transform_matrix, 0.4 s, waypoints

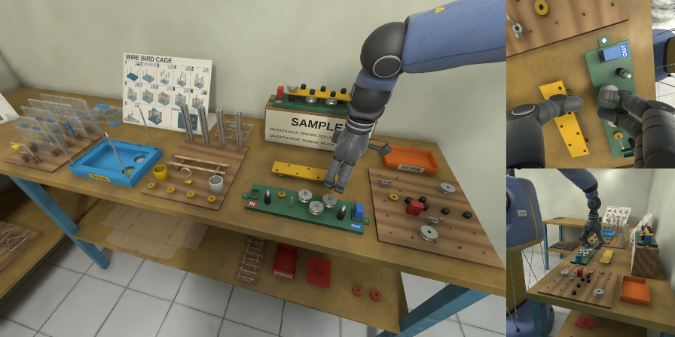R 658 -36 74, 0 1 -100, -97 24 1, 22, tips 0 -23 159, 15 22 160, -15 21 160. Camera 135 26 543, 69 27 -67, 36 -93 0
matrix: -0.237 -0.972 -0.005 0.658 -0.972 0.237 0.010 -0.036 -0.009 0.007 -1.000 0.074; gripper: 0.022; thumb: 0.000 -0.023 0.159; index: 0.015 0.022 0.160; middle: -0.015 0.021 0.160

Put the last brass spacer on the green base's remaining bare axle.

matrix: -0.585 -0.811 0.000 0.713 -0.811 0.585 0.004 -0.190 -0.004 0.002 -1.000 0.072; index: 0.015 0.022 0.161
